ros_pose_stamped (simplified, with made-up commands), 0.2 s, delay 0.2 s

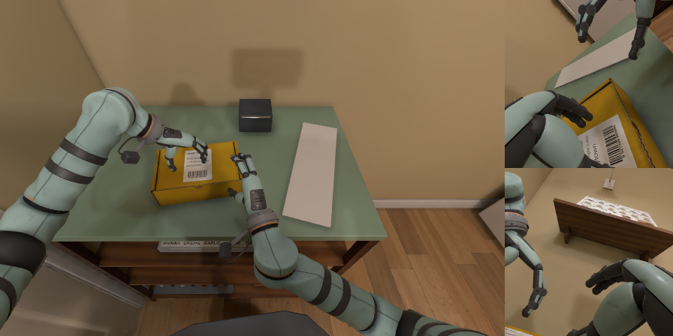R 439 -11 149, 83 41 -39, 51 -23 83, 67, tips 13 0 105, 18 79 106, 4 79 105. L 510 98 124, 0 -1 -100, -31 95 -1, 62, tips 13 -2 104, 18 -77 106, 4 -77 105. Base. Camera 121 -10 541, 65 -9 -76, -12 -99 1
right_pose: {position: {x: 0.4388, y: -0.0115, z: 0.1488}, orientation: {x: 0.584, y: 0.594, z: 0.522, w: 0.181}}
right_gripper: {position: 0.0671}
right_thumb: {thumb_x: 0.0126, thumb_y: -0.0003, thumb_z: 0.1049}
right_index: {index_x: 0.0178, index_y: 0.0795, index_z: 0.1056}
right_middle: {middle_x: 0.0037, middle_y: 0.0793, middle_z: 0.1052}
left_pose: {position: {x: 0.5103, y: 0.0979, z: 0.1242}, orientation: {x: 0.158, y: -0.987, z: 0.004, w: 0.002}}
left_gripper: {position: 0.0621}
left_thumb: {thumb_x: 0.0126, thumb_y: -0.0021, thumb_z: 0.1044}
left_index: {index_x: 0.0178, index_y: -0.0768, index_z: 0.1057}
left_middle: {middle_x: 0.0038, middle_y: -0.0770, middle_z: 0.1049}
base: {forward: 0.0000, left: 0.0000, turn_left: 0.000}

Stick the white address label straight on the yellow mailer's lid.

right_pose: {position: {x: 0.4342, y: -0.0429, z: 0.1691}, orientation: {x: 0.585, y: 0.594, z: 0.522, w: 0.180}}
right_gripper: {position: 0.0741}
right_thumb: {thumb_x: 0.0126, thumb_y: -0.0045, thumb_z: 0.1042}
right_index: {index_x: 0.0178, index_y: 0.0828, index_z: 0.1049}
right_middle: {middle_x: 0.0036, middle_y: 0.0829, middle_z: 0.1055}
left_pose: {position: {x: 0.5063, y: 0.1559, z: 0.1656}, orientation: {x: 0.311, y: -0.950, z: 0.005, w: 0.001}}
left_gripper: {position: 0.0744}
left_thumb: {thumb_x: 0.0127, thumb_y: 0.0038, thumb_z: 0.1041}
left_index: {index_x: 0.0174, index_y: -0.0832, index_z: 0.1048}
left_middle: {middle_x: 0.0034, middle_y: -0.0828, middle_z: 0.1046}
base: {forward: 0.0001, left: 0.0001, turn_left: 0.000}
